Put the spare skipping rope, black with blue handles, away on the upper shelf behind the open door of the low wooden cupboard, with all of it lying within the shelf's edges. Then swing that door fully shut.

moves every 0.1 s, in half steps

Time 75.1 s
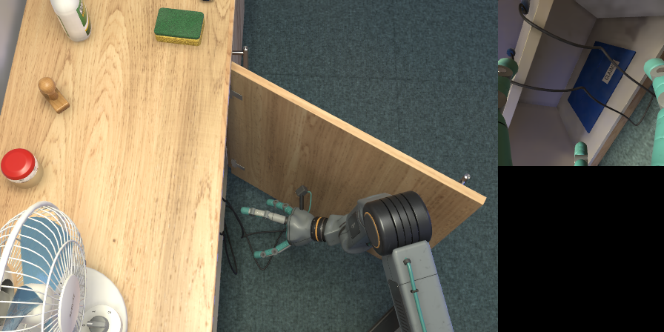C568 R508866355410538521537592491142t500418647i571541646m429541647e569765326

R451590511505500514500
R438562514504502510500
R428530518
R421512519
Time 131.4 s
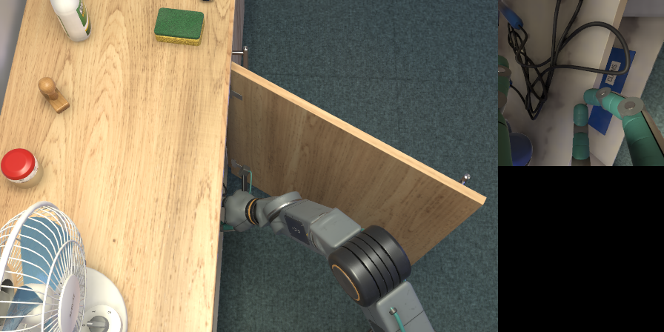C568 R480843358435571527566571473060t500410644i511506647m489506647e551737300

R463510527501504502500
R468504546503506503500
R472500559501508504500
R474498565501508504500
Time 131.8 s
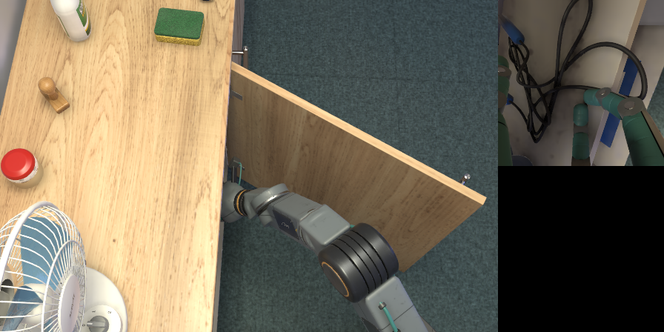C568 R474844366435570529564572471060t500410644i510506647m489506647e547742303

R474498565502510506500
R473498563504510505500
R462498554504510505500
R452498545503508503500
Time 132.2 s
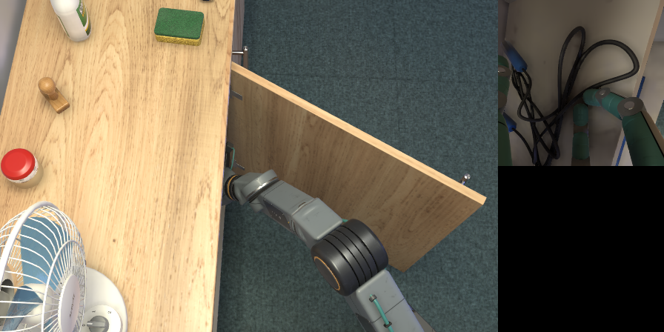C568 R469844376435568534560574469060t500410644i510506647m490506647e545749306

R441498536503506503500
R437498531503506503500
R433498529504506505500
R436498530502508506500
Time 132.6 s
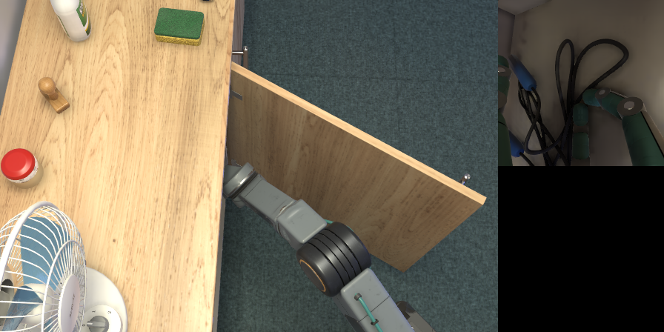C568 R457844382435566537558575468059t500410644i510506646m490505647e539757308

R441496527m500501500
R450496522503506503500
R469496516
hold
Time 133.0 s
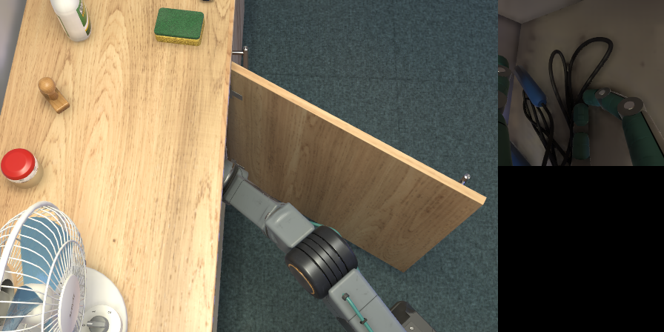C568 R450844385435565540555576467059t500410644i510506646m490506646e535765308

hold
hold
hold
R506490495
R515484490
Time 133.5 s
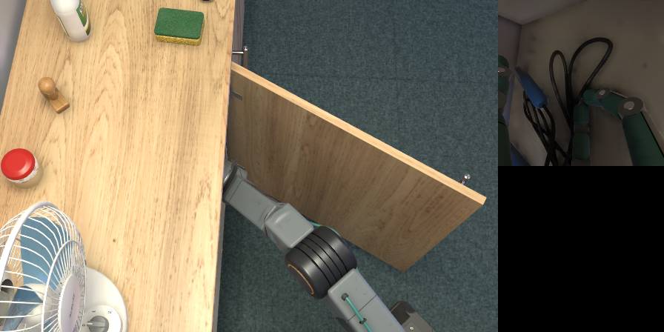C568 R450844385435565540555576467059t500410644i510506647m490506646e535765308

R527472485
R538464480
R554458471499500498500
R570456465497500497500
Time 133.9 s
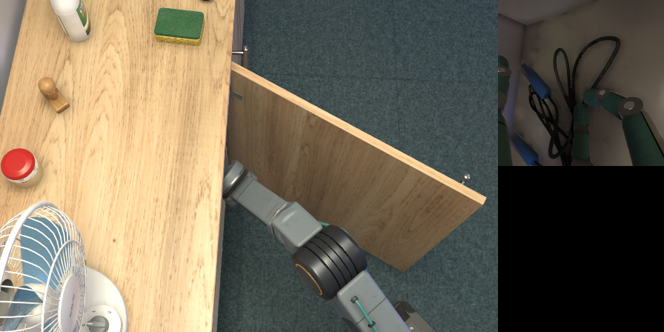C568 R455839382435565540555576467059t500410644i510506647m490506646e538756306

R584456459496500495500
R588456458495500494500
R578464461
R559472470496498495500
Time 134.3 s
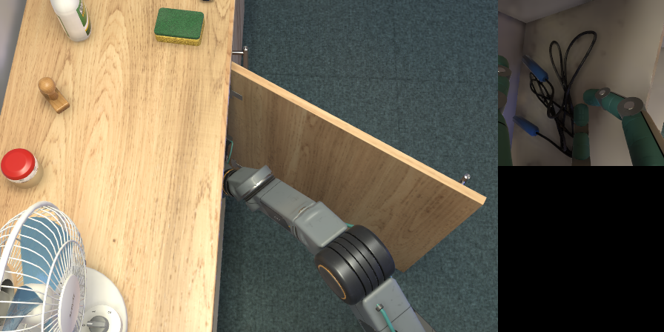C568 R470831376437567539557574465059t500410644i510506647m490506646e547741301

R535486483
R516492491
hold
hold
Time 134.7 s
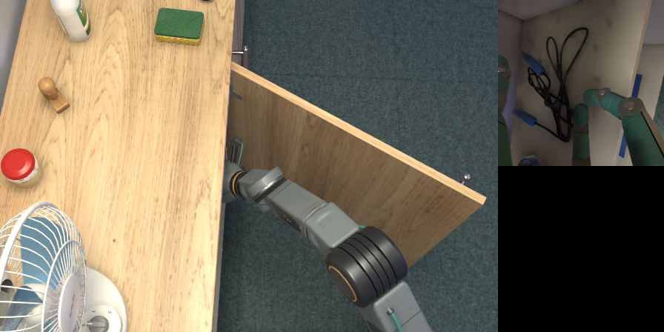C568 R474830373437568538558573465059t500410644i510506647m490506646e549738300

hold
R510494494t500511503i516509502m484509502
R524490487t500525503i545526500m455526500
R551480474500496497500t500511502i553530500m447530500
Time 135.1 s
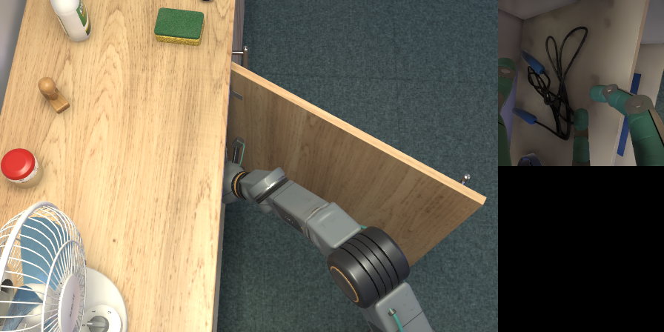C568 R476829372437568538558573465075t500422647i525515649m475515649e550736299

R576472463499494496500t500497499i544525497m456525497
R596462451499492496500t500491500i524514497m476514497
R604460446497492497500t500494500
R609460442497492497500t500498500
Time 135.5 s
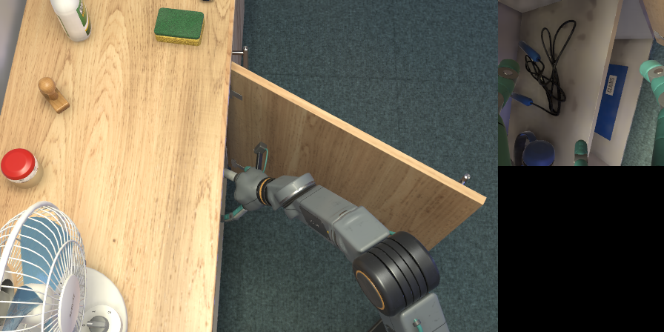C568 R491823365437570535561572467142t500419647i568539647m432540647e560726294

R610460444497492497500
R607456446496494495500t500501500
R603448450496494495500
R592432462496500495500
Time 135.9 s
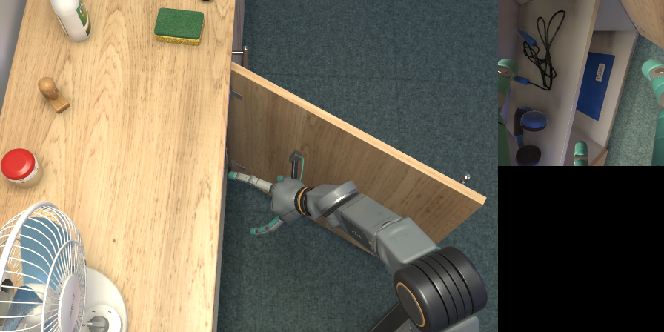C568 R510816356437571532564570468142t500419647i569540647m431540647e572716286

R580416476496506495500t500501500
R569400488496510495500
R564390495496512495500
R562386499495514494500
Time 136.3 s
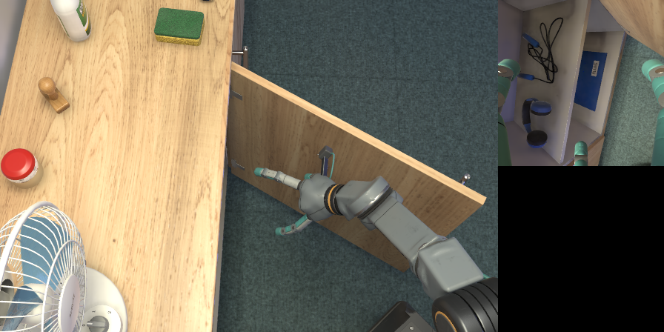C568 R523800353440573533564568464142t500420647i569540647m431540647e582707273

R561384500495516494500
R559386501496516495500
R560386498496516495500
R561388500496516495500
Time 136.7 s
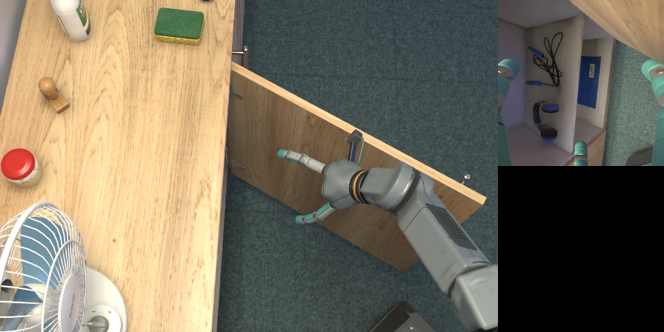C568 R534780353445575536562566456142t500420647i569540647m431540647e588703260

R562390501498516494500
R570402508496520493500
R580416515493524492500
R590436527492532491500
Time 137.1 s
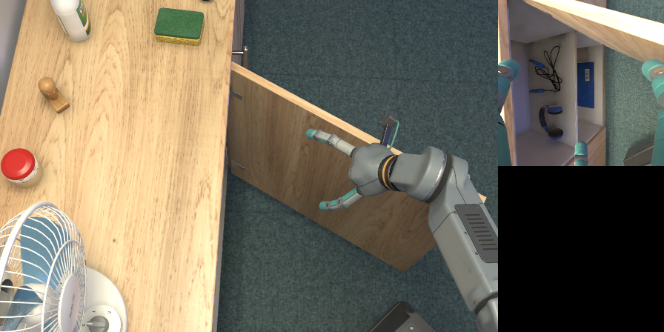C568 R546762354453578541558562448142t500420647i569540647m431540647e591701253

R599454538492534491500
R598470552492532491500
R593482567493526492500
R584492584
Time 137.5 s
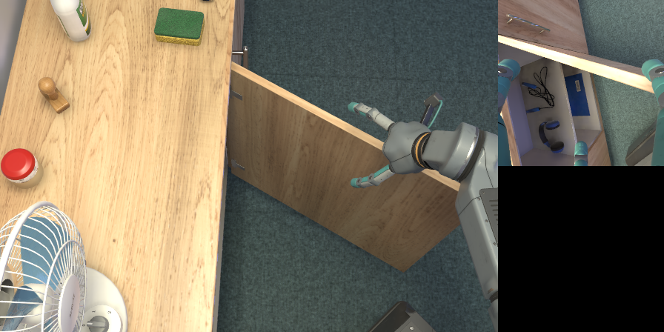C568 R563755363465582545550557435142t500420647i569540647m431540647e593702257

R576500596500508497500
R572504604
R568508605
R563512599
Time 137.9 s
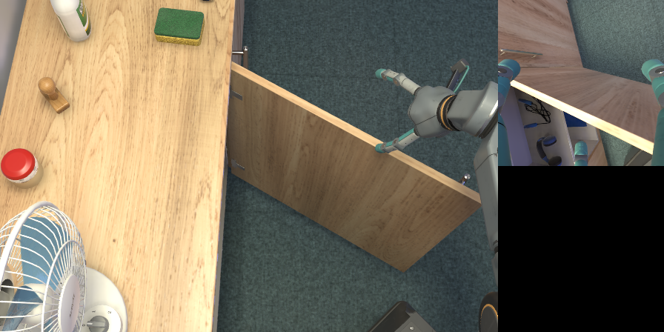C568 R576756381467583545549556433142t500420647i569540647m431540647e595707274

R556520589
R540536561
R522552534
R506562510
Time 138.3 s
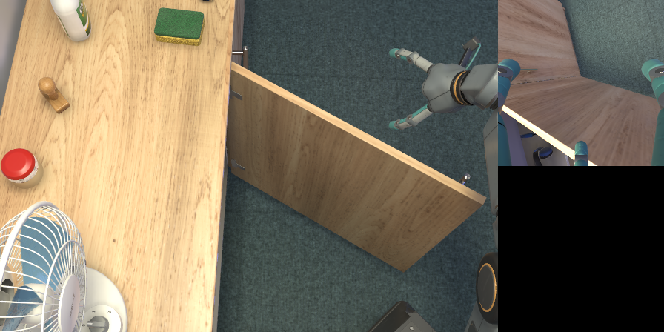C568 R584762393467583545549556433142t500420647i569540647m431540647e598713287

R500564497
R498550494
R498534494
hold
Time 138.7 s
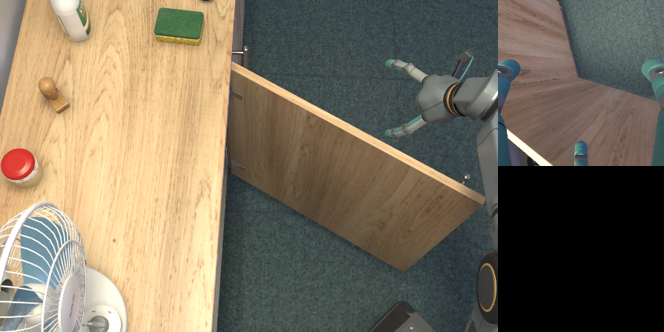C568 R584771393467583546548556433142t500420647i569540647m431540647e598713286

R499506498
hold
hold
R485500468500496500500
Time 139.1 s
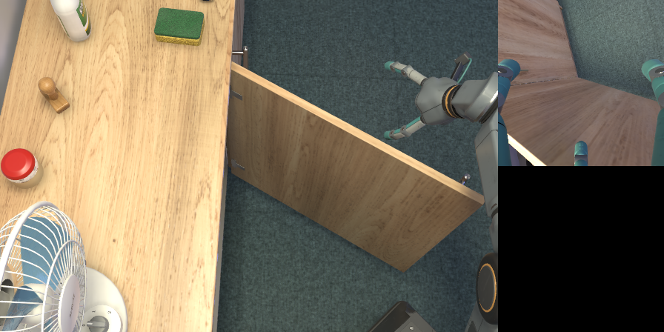C568 R584772393467583546549556433142t500420647i569540647m431540647e598713286

R469498437500490500500
R459496411500484500500
R456498403500478500500
R448500397497474500500m493504497
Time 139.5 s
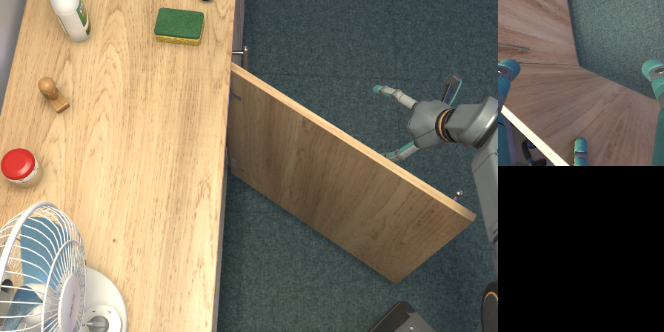C568 R577772378463583543555556438141t500420647i569540647m434539648e597708275

R442498397497472500500m494503497
R436498399497470500500m498501499
R429498403500470500500
R423498408500470500500
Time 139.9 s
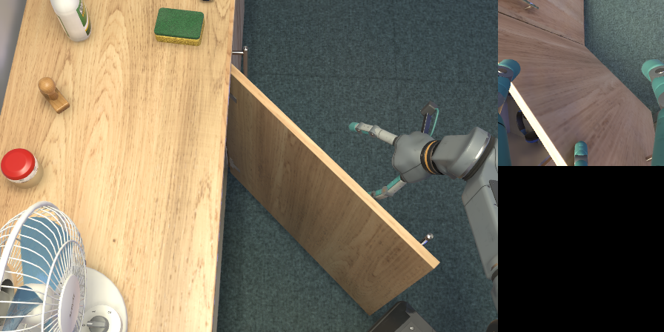C568 R565772360457583535565556449142t500420647i569540647m431540647e594703263

R418498412498468501500
R414500416497468500500
R409500420498468501500
R404498427500468503500
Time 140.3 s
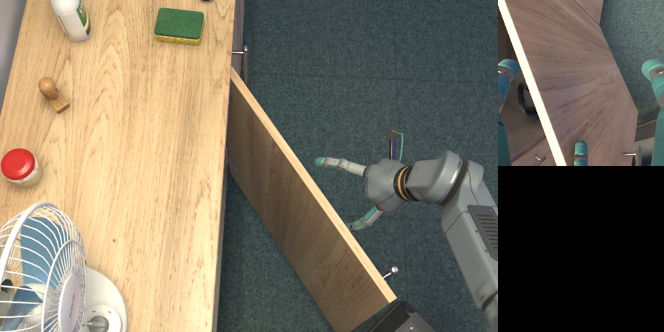C568 R550772345451583526574556462142t500420647i569540647m431540647e592701254

R401498432501468504500
R398496440501466507500
R395498443501466510500
R393498450502466511500
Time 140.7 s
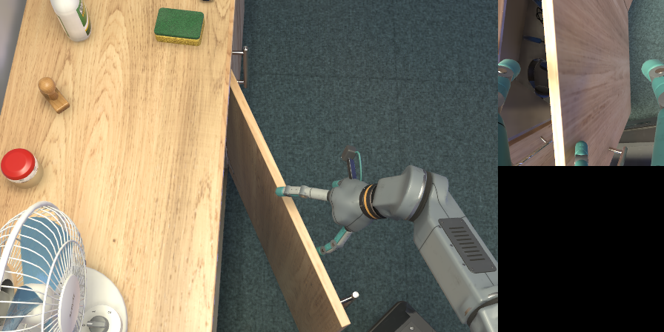C568 R531772333443581516578559478142t500420647i569540647m431541647e590701251

R390498456503466513500
R388496462502468514500
R385496468502472514500
R384496474500480516500
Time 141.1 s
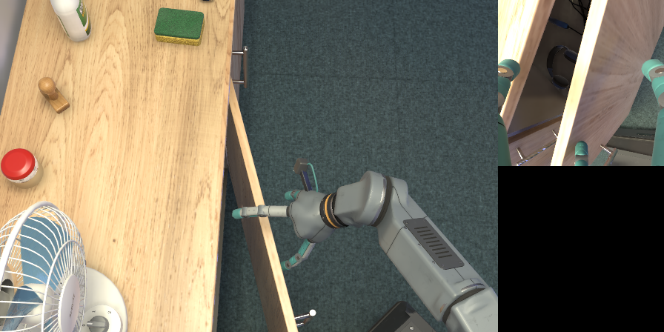C568 R511771326435576506576565494142t500420647i569540647m431541647e586702255

R385496478500490516500m499499500
R393498484500500516500
R404498491501506513500
R421498495501510513500
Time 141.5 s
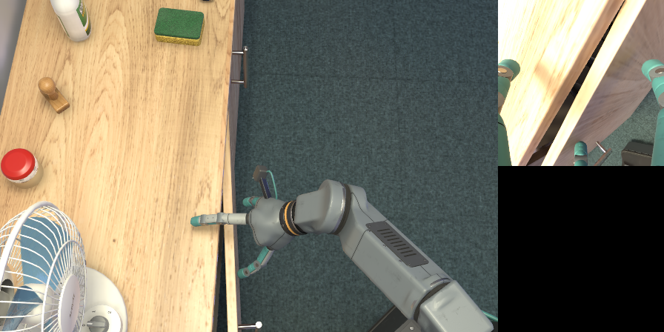C568 R492771324429571506570571494142t500420647i569540647m430540646e580703258

R436496497501512510500
R452496500501510507500
R465496499501508507500
R479498500501506504500
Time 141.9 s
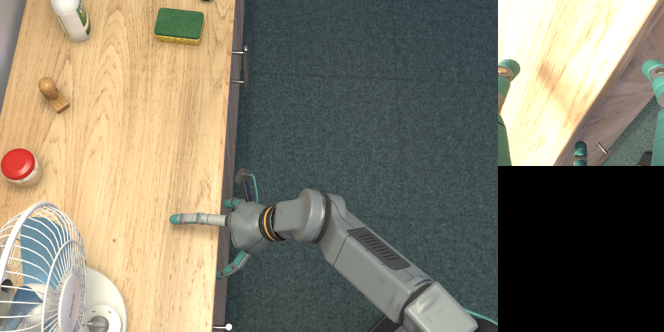C568 R484771323427567510567574491142t500420647i569540647m430540646e577704259

hold
hold
hold
R508498501t500498500i502501500m499499501
R521496500
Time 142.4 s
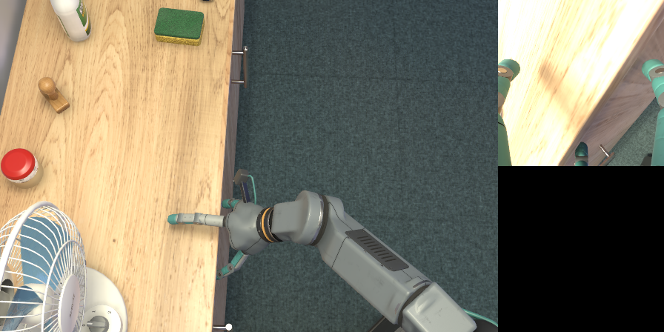C568 R484771323427567511566574490142t500420647i570540647m430541646e577704259

R546488497
R567478495
R580460491
R584446490
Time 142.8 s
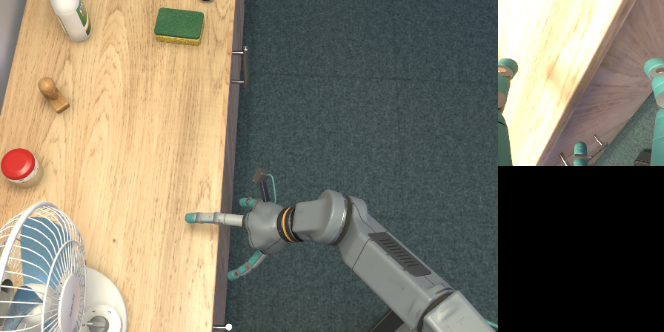C568 R493767323426567511566574490142t500418647i571541647m429541647e583702254

R586434489
R584426490
R579426490
R569434491
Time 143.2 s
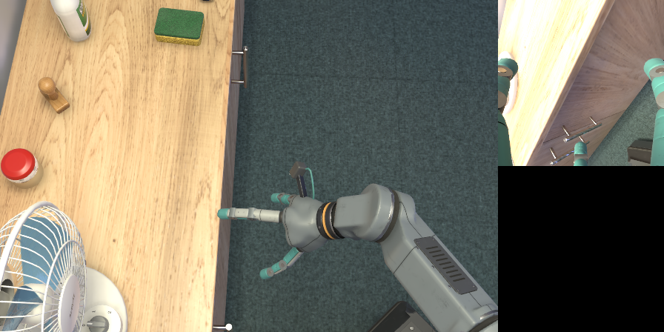C568 R508755321426567511566575490142t500418647i571541647m429541647e590700245

R552450492
R534468497
R517484498
hold
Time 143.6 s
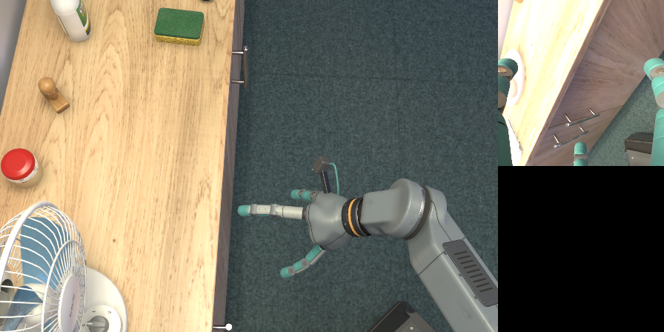C568 R515748320427567511566574490142t500418647i571541647m429541647e593700241

hold
R500498500
hold
hold
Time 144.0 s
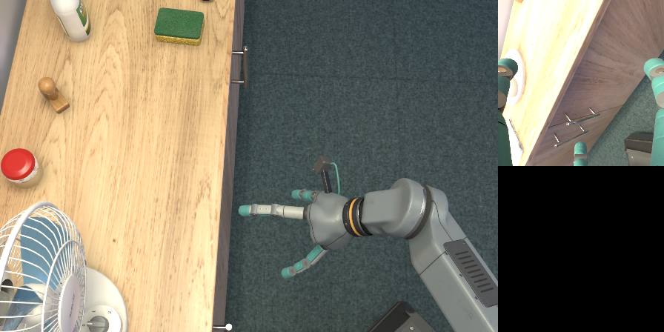C568 R516748320427567511566574490142t500418647i571541647m429541647e593700241

hold
hold
hold
hold
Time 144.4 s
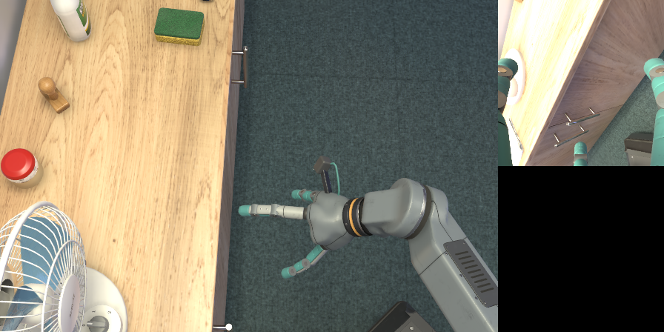C568 R516748320427567511566574490142t500418647i571541647m429541647e593700241

done
